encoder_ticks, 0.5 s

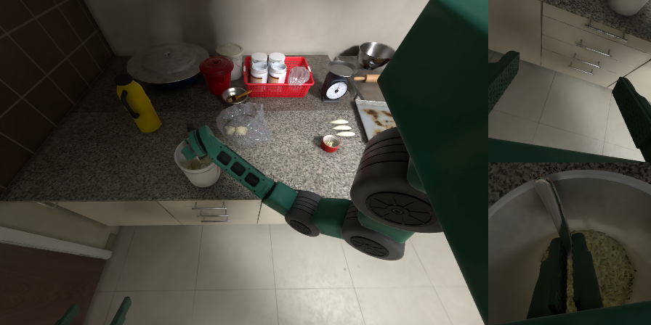R joints 24 -17 47 78 146 87 -11, 511 -496 126, 47 -36 -81, -61 -79 0, 8. L joints -2 -23 84 45 81 -104 146, 522 35 234, 22 -75 -62, -96 -28 0, 104. Torso joints 410. Base. Head -80 56. Camera 212 -70 741, 9 -55 -83, -99 -17 0
2316,1853,2586,2940,3709,3043,1917,8,2022,1790,3001,2556,2966,866,3713,104,410,0,0,2048,1134,2684

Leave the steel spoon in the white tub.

2314,1849,2576,2931,3710,3045,1919,26,2022,1790,3001,2556,2967,866,3713,104,410,0,0,2048,1136,2685
